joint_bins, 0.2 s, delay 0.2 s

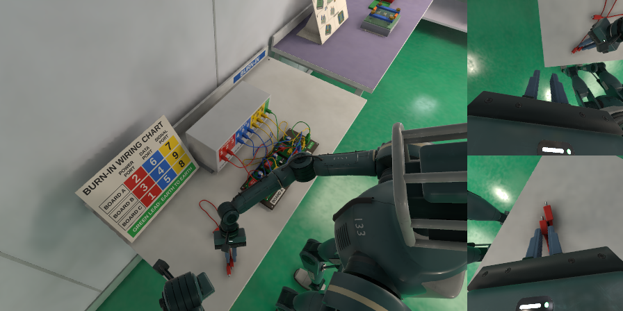R joints 61 -11 -89 51 93 -67 -74, 388 188 19, -31 39 -87, 77 64 1, 13. L joints 78 81 -60 115 95 -102 12, 381 380 292, 8 -3 -100, -38 -92 0, 22. Torso joints 461. Base. Camera 251 398 1055, 30 -48 -82, -84 -54 1

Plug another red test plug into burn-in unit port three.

133 132 128 138 130 126 135 0 128 128 128 128 128 128 128 51 128 128 128 128
